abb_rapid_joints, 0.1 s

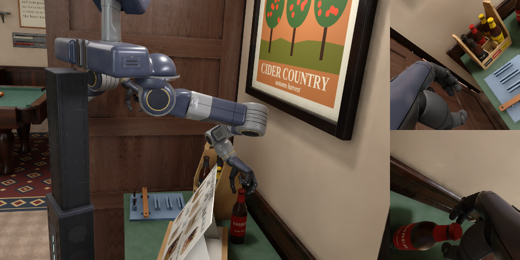R joints 25 76 -117 87 47 -94 115, 476 -207 221, -17 -22 -96, 70 -71 4, 40, tips 15 19 124, 24 74 125, 6 74 125, -10 40 66, -21 39 59. L joints 107 56 -56 121 91 -100 -24, 303 362 443, 0 -1 -100, -87 50 0, 31, tips 15 -24 125, 24 -70 125, 7 -70 125, -10 -40 66, -22 -39 59. Torso joints 795. Base. Camera -406 -1053 788, 58 77 -27, 81 -59 6
T_ROB_R: MoveAbsJ [25.1,76.1,-117.0,86.8,46.8,-93.9,115.2], vmax, fine, tool0;
T_ROB_R: g_MoveTo 39.7;
T_ROB_R: Set_thumb [15.2,19.5,123.9];
T_ROB_R: Set_index [23.6,74.2,125.0];
T_ROB_R: Set_middle [5.8,74.1,124.9];
T_ROB_R: Set_ring [-9.9,40.1,65.8];
T_ROB_R: Set_little [-21.5,38.8,59.4];
T_ROB_L: MoveAbsJ [106.5,56.2,-56.0,121.1,91.3,-100.3,-23.8], vmax, fine, tool0;
T_ROB_L: g_MoveTo 31.3;
T_ROB_L: Set_thumb [14.8,-23.7,124.6];
T_ROB_L: Set_index [23.6,-70.0,125.3];
T_ROB_L: Set_middle [6.8,-69.9,124.8];
T_ROB_L: Set_ring [-9.9,-40.4,66.0];
T_ROB_L: Set_little [-21.5,-38.7,59.4];
Set_torso [795.1];
Set_base [0.0,0.0,0.0];

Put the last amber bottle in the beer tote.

T_ROB_R: MoveAbsJ [25.1,76.0,-117.1,86.8,46.8,-93.8,115.1], vmax, fine, tool0;
T_ROB_R: g_MoveTo 38.7;
T_ROB_R: Set_thumb [15.3,21.3,123.9];
T_ROB_R: Set_index [23.6,73.6,125.0];
T_ROB_R: Set_middle [5.8,72.7,124.8];
T_ROB_R: Set_ring [-9.9,40.0,65.8];
T_ROB_R: Set_little [-21.3,38.8,59.5];
T_ROB_L: g_MoveTo 31.0;
T_ROB_L: Set_thumb [14.7,-23.9,124.6];
T_ROB_L: Set_middle [6.6,-69.0,125.0];
T_ROB_L: Set_ring [-9.9,-40.5,66.1];
T_ROB_L: Set_little [-21.3,-38.7,59.4];
Set_base [-0.1,0.0,0.0];
